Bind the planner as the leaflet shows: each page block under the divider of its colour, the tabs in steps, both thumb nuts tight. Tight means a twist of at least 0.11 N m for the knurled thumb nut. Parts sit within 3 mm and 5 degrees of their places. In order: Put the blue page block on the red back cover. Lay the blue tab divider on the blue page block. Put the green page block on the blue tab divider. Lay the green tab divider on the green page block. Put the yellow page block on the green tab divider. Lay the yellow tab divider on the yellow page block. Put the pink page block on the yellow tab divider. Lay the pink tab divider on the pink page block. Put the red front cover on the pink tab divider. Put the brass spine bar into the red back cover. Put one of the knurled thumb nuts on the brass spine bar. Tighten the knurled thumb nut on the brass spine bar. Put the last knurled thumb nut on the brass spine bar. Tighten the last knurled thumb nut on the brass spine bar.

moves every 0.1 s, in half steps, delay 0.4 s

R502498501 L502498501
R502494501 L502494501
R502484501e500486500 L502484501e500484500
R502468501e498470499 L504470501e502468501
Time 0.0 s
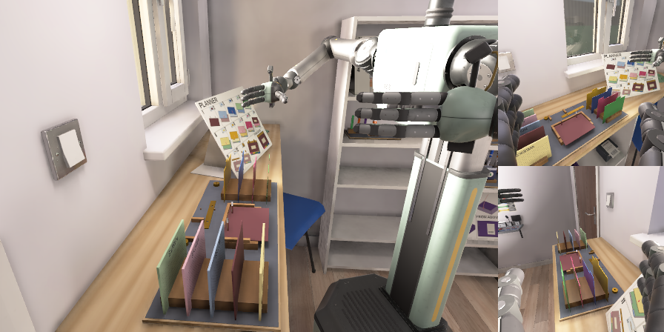C522 R514548518469508405405501531126t500425645i523574647m500574647r477574647e596507624 L556526374424507564564508576126t500576645i523426647m500426647r477426647e669562358

R504456501e500458500 L504456501e500458500
R504448501e502454501 L504446501e495456496
R502448501e502456501 L502448501e495454496
R502452501e500458500 L502452501e499454497
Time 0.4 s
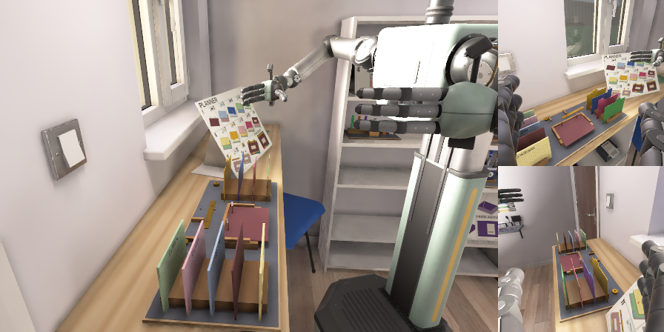C522 R514544518469508405405501531126t500425645i523574647m500574647r477574647e596503624 L556523374424507564564508576126t500576645i523426647m500426647r477426647e669558358

R503456499e498458499 L502456501e500458500
R503460499e498460499 L502460501e500460500
R502460501e498464499 L502462501e500462500
R502460501e500462500 L502460501e500460500
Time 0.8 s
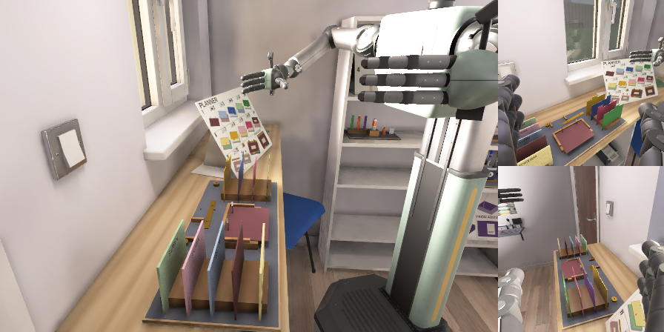C522 R514533518469508405405501531126t500425645i523574647m500574647r477574647e597493624 L556512374424507564564508576126t500576645i523426647m500426647r477426647e668549357

R504460501e500460500 L504458501e500460500
R504462501e498462499 L504462501e500462500
R502470501e496468500 L502472501e503466503
R502484501e496482500 L503484499e502476505
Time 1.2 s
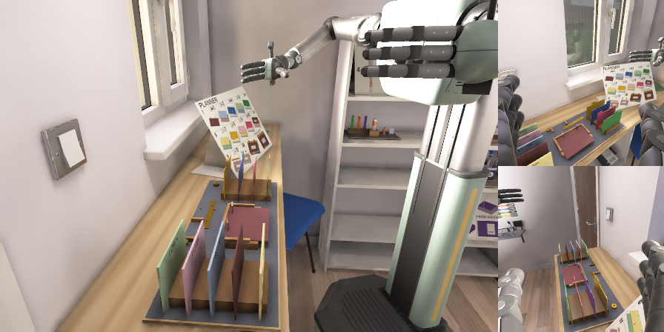C522 R514525518469508405405501531126t500425645i523574647m500574647r477574647e596485624 L556503375424507564564508576126t500576645i523426647m500426647r477426647e668540357

Le501492503
hold
hold
hold
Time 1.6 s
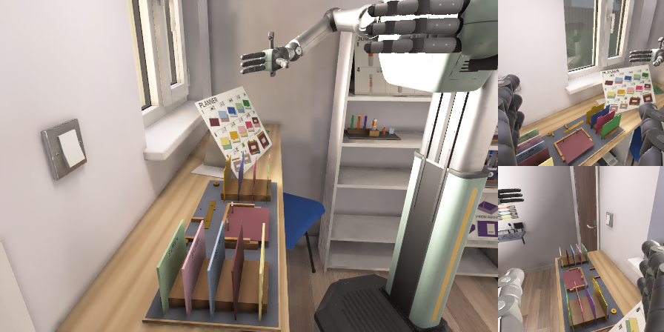C522 R514519518469508405405501531126t500425645i523574647m500574647r477574647e596478624 L556497374424507564564508576126t500576645i523426647m500426647r477426647e668533358

hold
L501498503
L500498506500502500500
L496498511500504500500
L491500514502504501500e484502496
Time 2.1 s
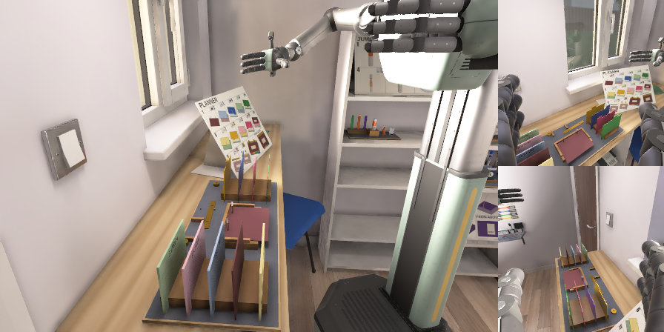C522 R514519518469508405405501531126t500425645i523574647m500574647r477574647e596478624 L556497374424507564564508576126t500576645i523426647m500426647r477426647e668533358

L487500519501506503500e476506495
L484502526499510502500e473504492
L479502533500512500500e467502490
L478500537500512500500e463502490
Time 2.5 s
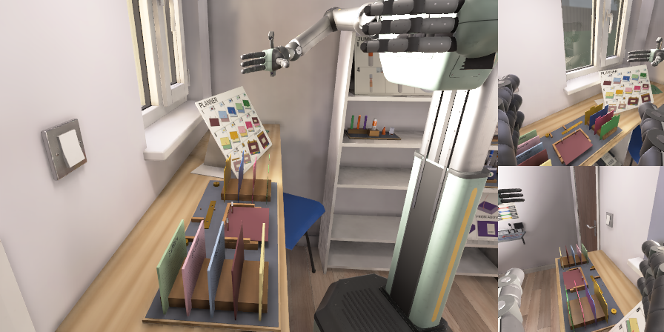C522 R514519518469508405405501531126t500425645i523574647m500574647r477574647e596478624 L555497376425507566566508575126t500576645i523426647m500426647r477426647e667533357

L476500542500514500500e459502489
L474502548500516500500e456500488
L472502552498516499500e451498488
L473502556496518500500e447494489
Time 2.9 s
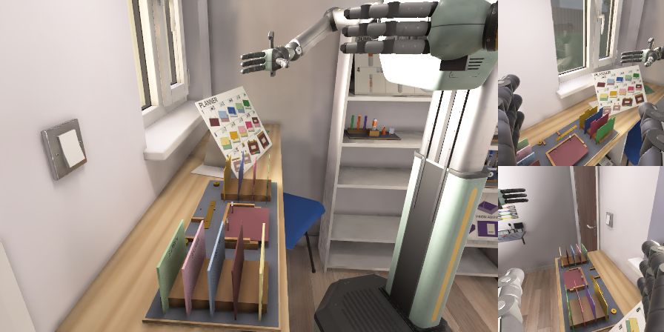C522 R514519518469508405405501531126t500425645i523574647m500574647r477574647e596478624 L550498383431507572572508569126t500576645i523426647m500426647r477426647e660534355

L476504559494518500500e445490486
L477504562494518500500e445486486
L479506563493520497500e444482485
L479508563491520496500e441476486
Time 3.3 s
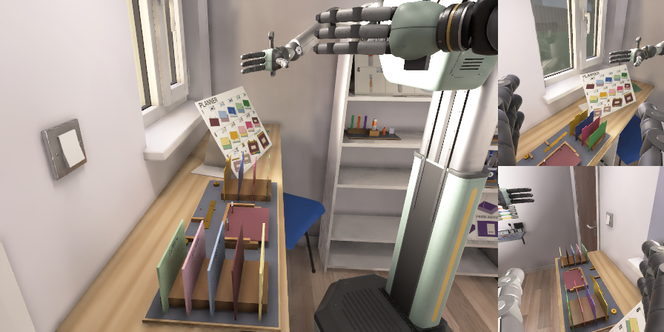C522 R514519518469508405405501531126t500425645i523574647m500574647r477574647e596478624 L543499395441508580580509559126t500576645i523426647m500426647r477426647e649533353

L482510559488518498500
L487514557486518497500
L489518553484518496500e449466487
L490520550482516496500e452460486
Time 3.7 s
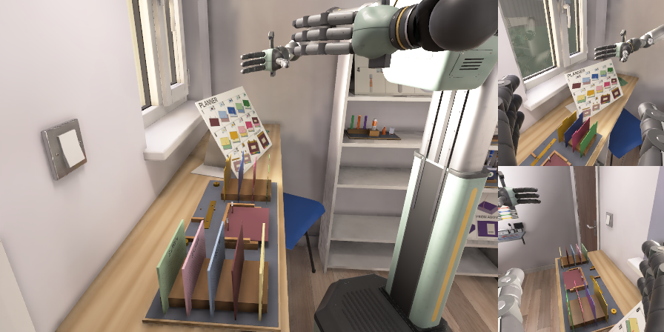C522 R514519518469508405405501531126t500425645i523574647m500574647r477574647e596478624 L538501408453514587588510545126t500576645i523426647m500426647r477426647e637529350

L493522542482514496500e456458488
L496524535482512496500e461458490
L498526529481512495500e463456490
L499528521479510494500e467452490
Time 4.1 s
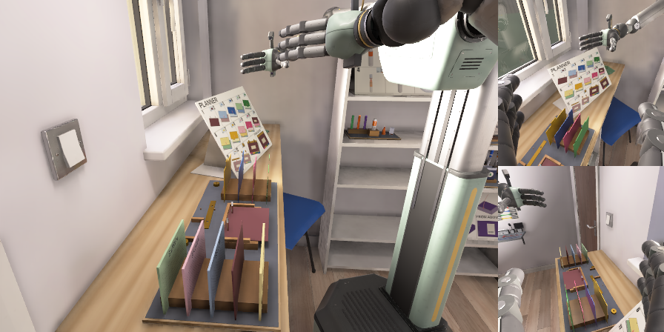C522 R514519518469508405405501531126t500425645i523574647m500574647r477574647e596478624 L534505421466525591594512532126t500576645i523426647m500426647r477426647e626522347

L500530513479508494500e471452491
L500530506481506495500e475454493
L501530498481506495500e481458495
L501528492480504497500e485458494
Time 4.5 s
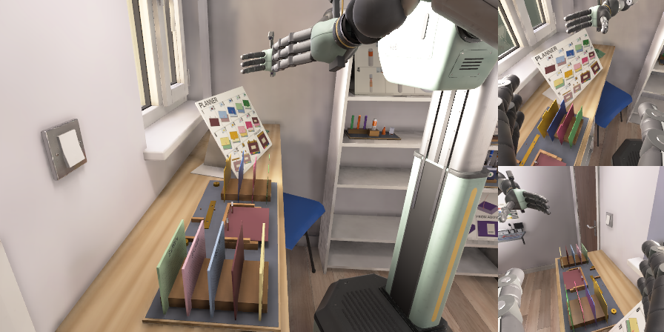C522 R514519518469508405405501531126t500425645i523574647m500574647r477574647e596478624 L533512427476540589597512521126t500576645i523426647m500426647r477426647e618512344

L502526488482502496500e487462495
L503526486482502496500e489460496
L503524482484500496500e489466496
L503520480484500496500e496470499
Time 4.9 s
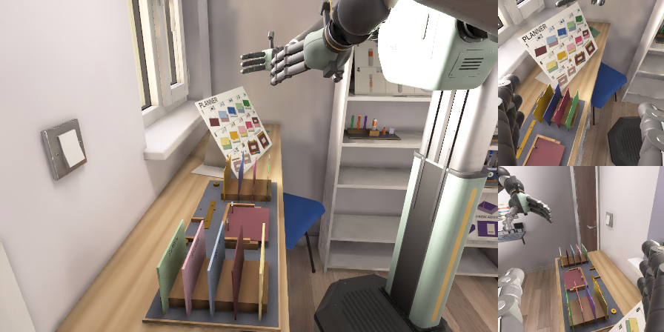C522 R514519518469508405405501531126t500425645i523574647m500574647r477574647e596478624 L533519427481553583598511515126t500576645i523426647m500426647r477426647e614502343

L503518480486500497500e494472498
L503514482488498498500e497472497
L503514482491498496500e496480499
L504510484493500497500e497484501
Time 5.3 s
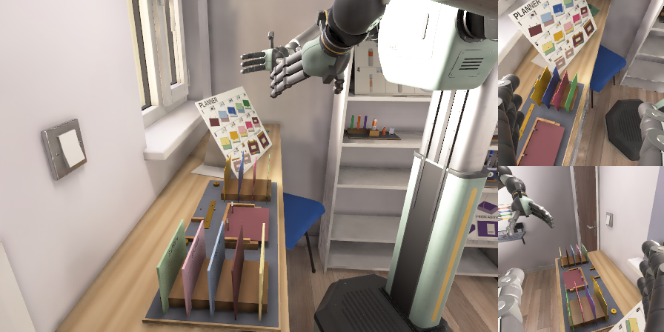C522 R514519518469508405405501531126t500425645i523574647m500574647r477574647e596478624 L533525423484563576599509513126t500576645i523426647m500426647r477426647e613495342

L502508488494500498500e496486500
L502504490496498499500
L503502493
L505500498497500501500
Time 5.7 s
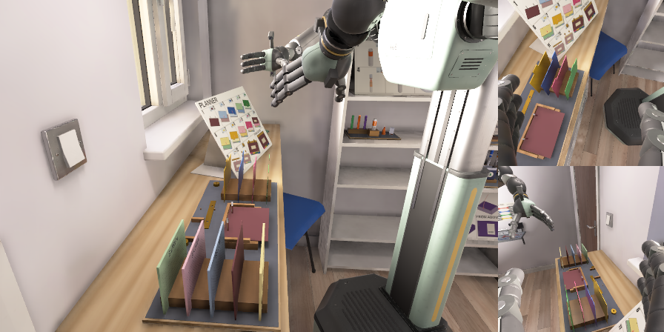C522 R514519518469508405405501531126t500425645i523574647m500574647r477574647e596477624 L533528419485569571599508513126t500576645i523426647m500426647r477426647e613490341

hold
L502498501
hold
hold
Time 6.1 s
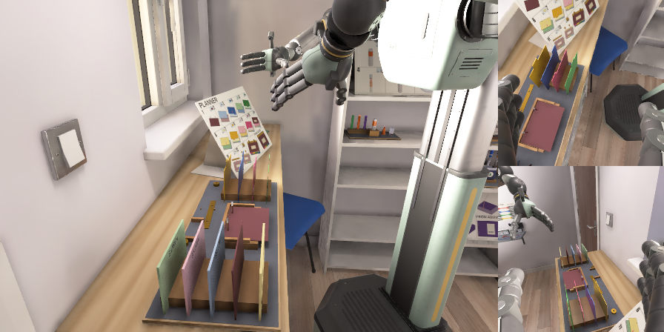C522 R514519518469508405405501531126t500425645i523574647m500574647r477574647e596477624 L533529418485571569599507514126t500576645i523426647m500426647r477426647e613489341

hold
L504498500
L506498500
hold
hold
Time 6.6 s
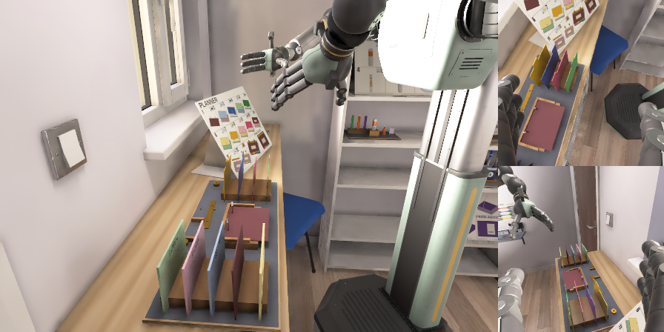C522 R514519518469508405405501531126t500425645i523574647m500574647r477574647e596477624 L533529418485571569599508514126t500576645i523426647m500426647r477426647e613489341

hold
L503498499 B500501499
B501504498
B502506497
B502507497
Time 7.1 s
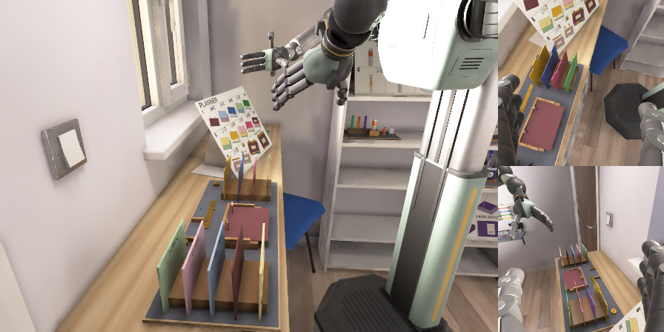C522 R514519518469508405405501531126t500425645i523574647m500574647r477574647e596477624 L533529418485571569599508514126t500576645i523426647m500426647r477426647e613489341

B501506497
R503498499
hold
hold
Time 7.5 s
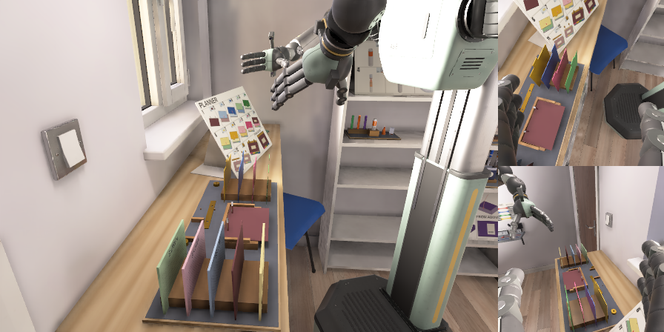C522 R514519517468508405405501532126t500425645i523574647m500574647r477574647e597478622 L533529416485571569599508513126t500576645i523426647m500426647r477426647e612489339

hold
hold
hold
hold
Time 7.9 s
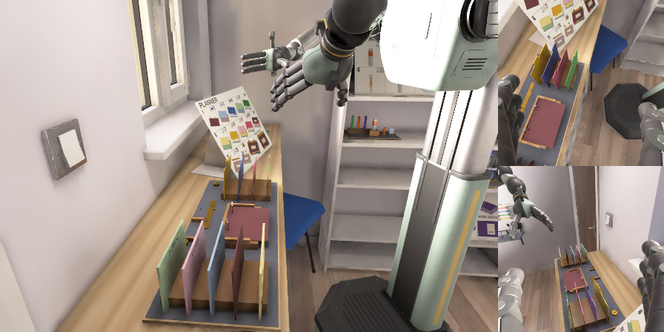C522 R514519516468508406405501532126t500425645i523574647m500574647r477574647e598477622 L533529416486571569599508513126t500576645i523426647m500426647r477426647e612489338

hold
hold
hold
hold
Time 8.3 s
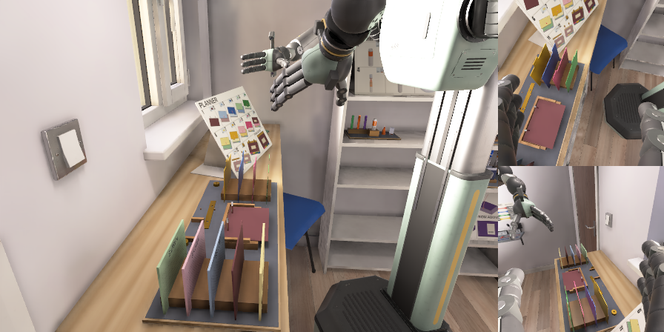C522 R514519516468508406405501532126t500425645i523574647m500574647r477574647e598478622 L532529416486571569599508513126t500576645i523426647m500426647r477426647e612489338

hold
hold
hold
hold
hold
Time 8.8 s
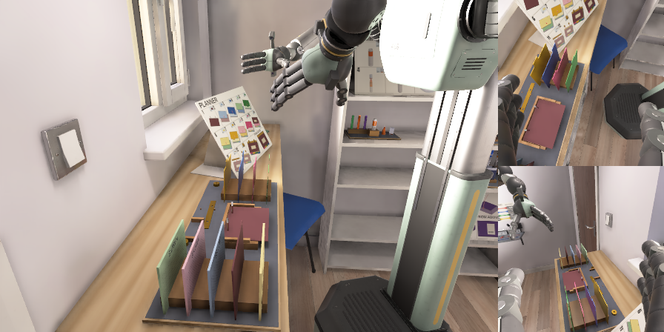C522 R514519516468508406405501532126t500425645i523574647m500574647r477574647e598478622 L533529416486571569599508513126t500576645i523426647m500426647r477426647e612489338

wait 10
L503498499
L501500496502498501500
L501500492504498501500
L500500487506498502500
L497502484506496502500
L497504480507494503500e515512495
L496504475507492503500e519514494
L497506469509492504500e524514494
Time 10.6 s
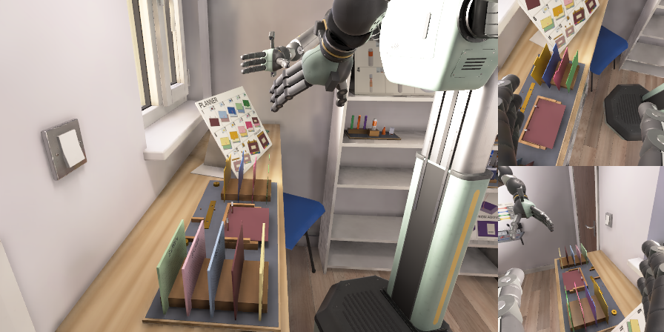C522 R514519516468508406405501532126t500425645i523574647m500574647r477574647e598478622 L532529415485569570599508514126t500576645i523426647m500426647r477426647e614489338

L498506465509492504500e527514495
L498506461509490504500e530510494
L499508452509488505500e536512494
L499506446508488507500e538510495
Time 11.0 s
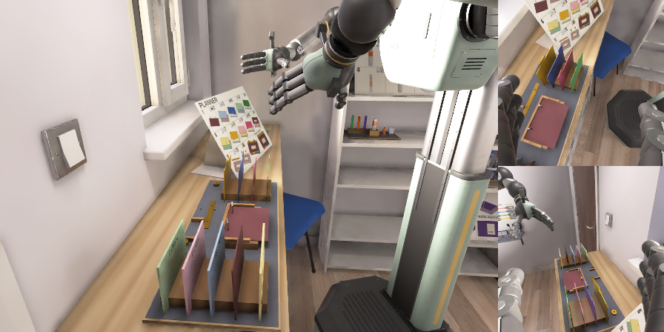C522 R514519516468508406405501532126t500425645i523574647m500574647r477574647e598478622 L531530410480565573598509519126t500576645i523426647m500426647r477426647e619492337

L501508441508488507500e539500493
L504510433508486507500e543498493
L505508429505486508500e543496495
L508508422501486509500e547492500
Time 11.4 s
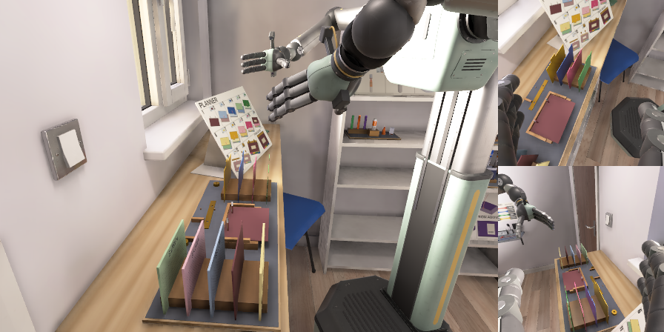C522 R514519516468508406405501532126t500425645i523574647m500574647r477574647e598477622 L530532401472559575596511527126t500576645i523426647m500426647r477426647e627494335

L511506419498486510500e544486497
L515504414498486512500e546482498
L516500412496486511500e543474499
L518498413491488512500e536468501
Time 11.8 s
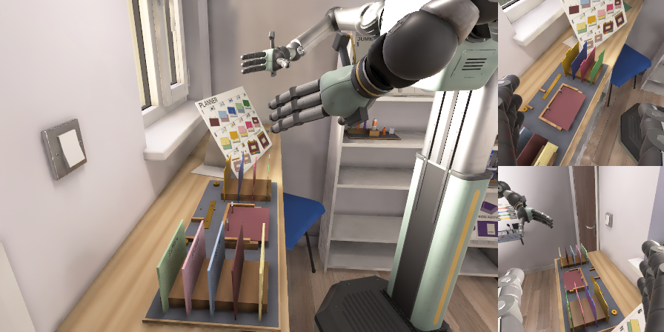C522 R514519516468508406405501532126t500425645i523574647m500574647r477574647e598478622 L530533385461554575592515537126t500576645i523426647m500426647r477426647e637493334

L520490411487490512500
L521488414485492511500
L521482416482494513500e523452507
L519478422481498512500e515444506
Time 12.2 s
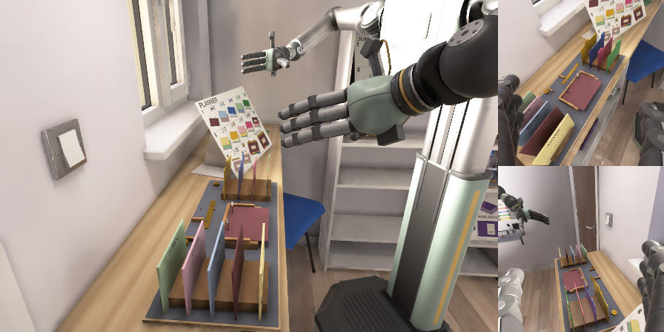C522 R514519516468508406405501532126t500425645i523574647m500574647r477574647e598478622 L533534366450553568586523545126t500576645i523426647m500426647r477426647e647487334

L513472430479500511500e508440507
L508468439477504511500e497444507
L503462448475508510500e491444507
L496462458475510510500e481444510
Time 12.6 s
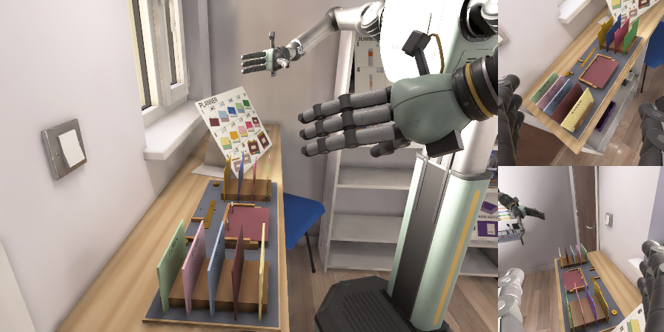C522 R514519516468508406405501532126t500425645i523574647m500574647r477574647e597477622 L537531346441555559581537546126t500576645i523426647m500426647r477426647e652475335

L488460468475514510500e472442511
L484464481474518507500e463444512
L481470489475518504500e454446515
L480476490482514496500e447450516
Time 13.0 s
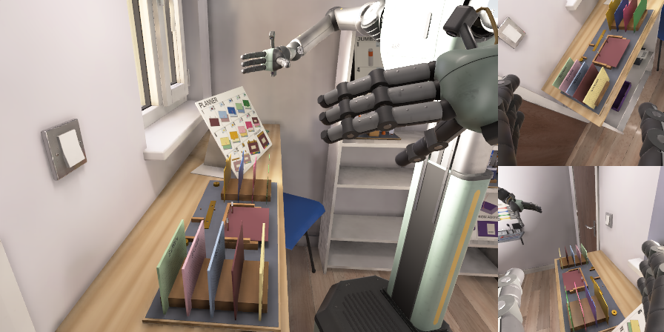C522 R514519516468508406405501532126t500425645i523574647m500574647r477574647e598478622 L538524333439561551579551534126t500576645i523426647m500426647r477426647e651463337

L479476494493510489500e438456517
L474476501499506485500
L469480510502506484500
L465486519504506484500
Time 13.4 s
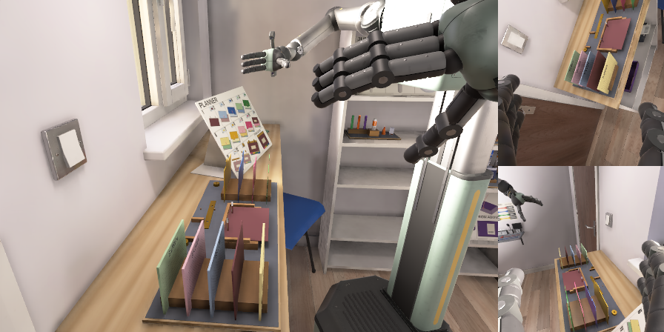C522 R514519516468508406405501532126t500425645i523574647m500574647r477574647e598478622 L533517329444568547581558513126t500576645i523426647m500426647r477426647e641451341

L464492529506508483500
L463496537506510483500
L463502542506510485500
L464508546506510485500
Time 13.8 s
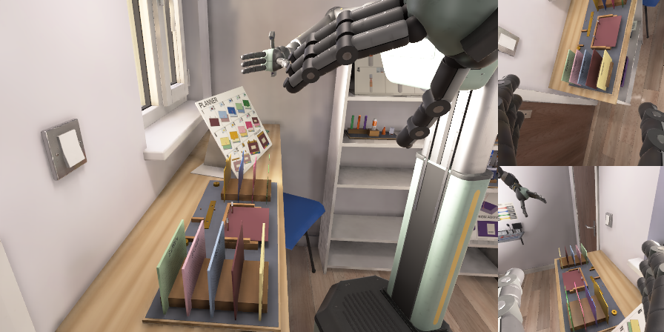C522 R514519516468508406405501532126t500425645i523574647m500574647r477574647e598478622 L527513330455574550587548508126t500576645i523426647m500426647r477426647e626445344

L467512549506512483500
L468516550506512483500
L472520552507510486500
L477522551507510486500
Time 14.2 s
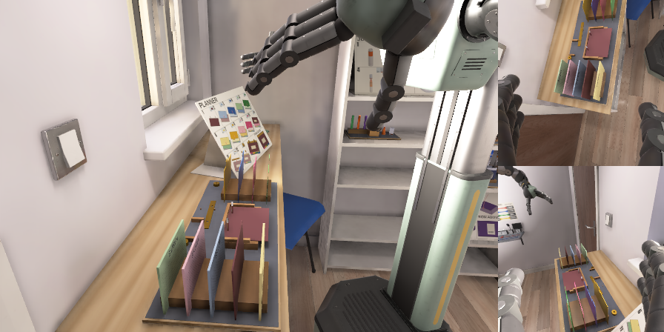C522 R514519516468508406405501532126t500425645i523574647m500574647r477574647e598478622 L518513338468576556593536503126t500576645i523426647m500426647r477426647e611445348

L480522548507510486500
L482524549507510488500
L485522546506508489500e460526515
L489520541506508489500e467526513
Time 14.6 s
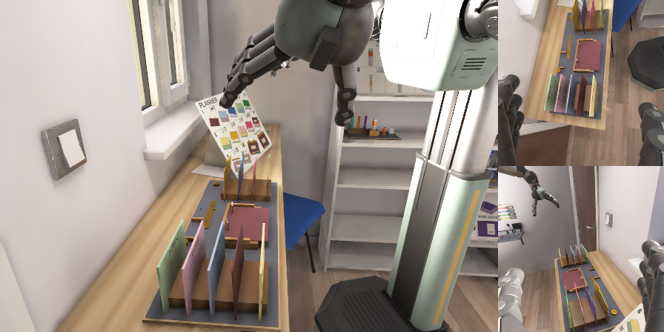C522 R514519516468508406405501532126t500425645i523574647m500574647r477574647e598477622 L511518349483576562597524497126t500576645i523426647m500426647r477426647e597449353

L493520536506508489500
L494518532505506491500
L497516526505504493500
L500512523504504495500
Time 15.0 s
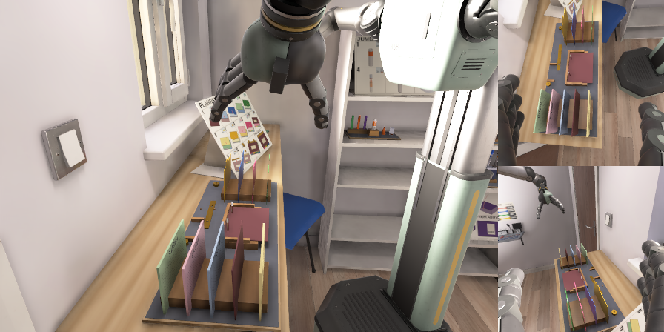C522 R514519516468508406405501532126t500425645i523574647m500574647r477574647e598477622 L507523360495574567598515491126t500576645i523426647m500426647r477426647e588454357

L500508517503504497500
L500504511501502498500
L502502505
hold
